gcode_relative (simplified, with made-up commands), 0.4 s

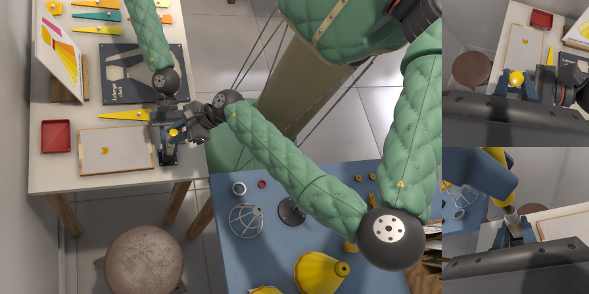R 618 2 77, 43 77 -47, 88 -48 1, 23. L 620 -1 171, 56 -31 -77, -48 -88 0, 24. Camera 986 332 1171, -41 -20 -89, -76 61 22

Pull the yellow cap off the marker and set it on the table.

T1 G91 G1 X0.0 Y-0.1 Z5.6 A-0.6 B0.8 C0.0 S40.1
T2 G91 G1 X-34.1 Y25.3 Z11.4 A0.0 B0.0 C0.0 S0.0
